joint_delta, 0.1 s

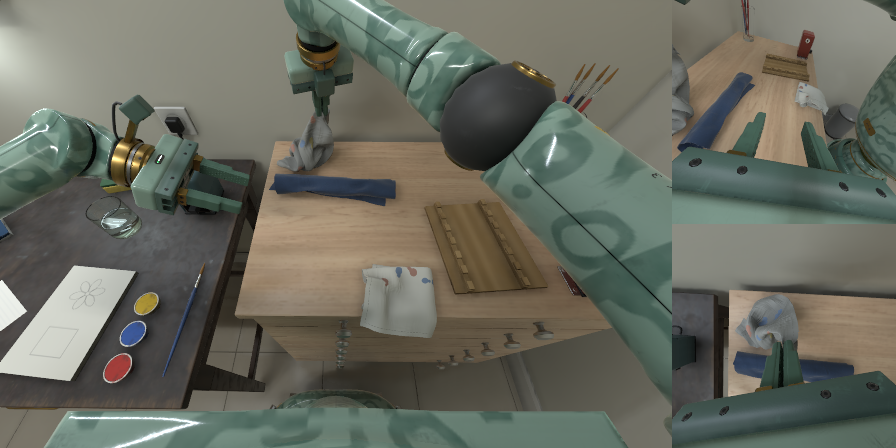R joints 101 -12 -70 32 94 -104 59, 680 32 987, 31 3 -95, 26 -96 6, 2. L joints 60 66 -53 114 148 -65 -47, 445 159 983, 0 -91 -42, -100 0 -1, 49. Torso joints 258. Base. Head 0 55. Camera 173 0 1281, 57 0 -82, 0 -100 0

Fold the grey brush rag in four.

R540467524430513484426501 B500500500
